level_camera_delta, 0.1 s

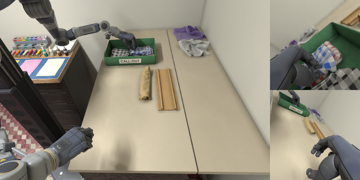R -215 518 281, 13 93 34, 55 -35 76, 38, tips 15 20 124, 24 73 126, 7 73 125, -10 40 66, -21 39 60. L -54 598 1026, 32 95 -5, -94 32 9, 0, tips 13 -40 124, 23 -52 125, 6 -55 126, -10 -43 56, -22 -42 51. Base. Camera 641, -5 70 72, 100 7 0

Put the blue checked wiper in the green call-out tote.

R500500500500500500501t500500500m500500500r500500500l500500500 L500500500t503496498i500498499m500500498r500501502l501502502
